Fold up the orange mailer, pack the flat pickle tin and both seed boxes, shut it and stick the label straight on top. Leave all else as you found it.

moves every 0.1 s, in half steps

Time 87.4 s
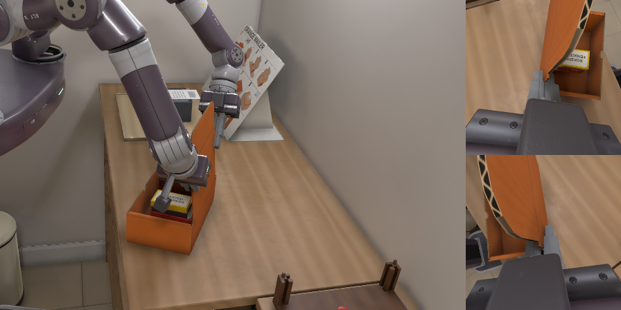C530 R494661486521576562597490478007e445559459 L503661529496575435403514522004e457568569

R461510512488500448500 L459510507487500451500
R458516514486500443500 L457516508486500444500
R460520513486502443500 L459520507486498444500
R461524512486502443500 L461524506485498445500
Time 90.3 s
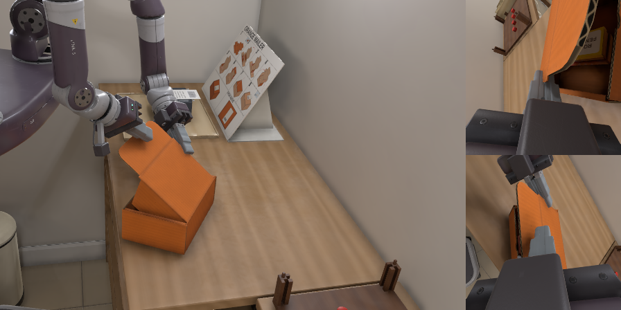C530 R467650518557563553580443481000e420545482 L489670532546546424441580513005e446576576

R491532578
R489540561
R492550539500498500500
R499558521
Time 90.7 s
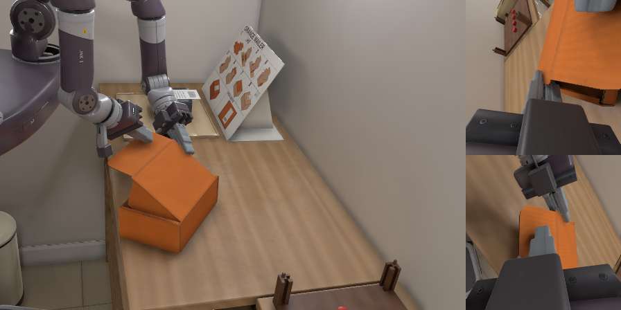C530 R465659529557563553580443482000e424553494 L489670532546545424442581513006e446576576

R513558505
R526552499
R530540494
R530530492 L494496496497500499500
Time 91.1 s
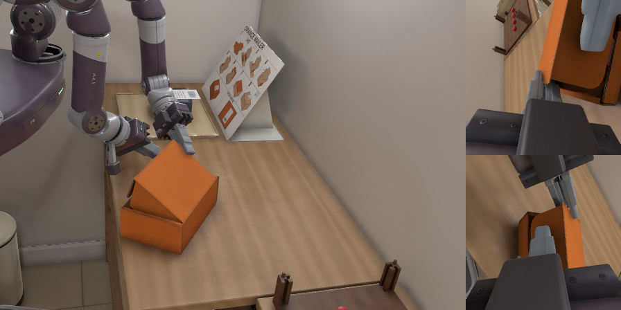C530 R471668529557562554580443482000e431563495 L490670532547546424442581514006e446576576

R516526497 L488500499495500489500
R503524501 L483510502491500478500
R495524503 L481516502490502474500
R495522503 L483516502490502474500
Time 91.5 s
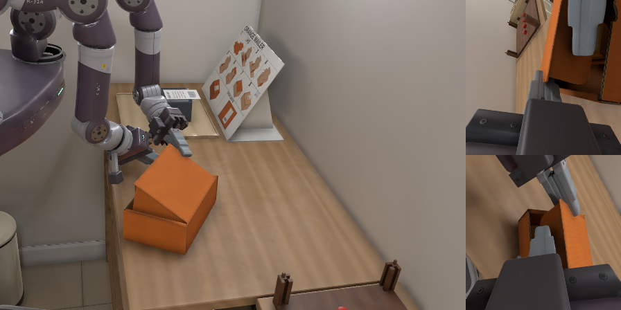C530 R471674529556563554580443482000e434568496 L488673533554534423457590509005e447583577

R495520503 L485514501493502481500
R495514503499502498500 L488510499497502488500
R493492499496504502500 L490506498496502491500
R491466495492506506500 L488506499497502493500
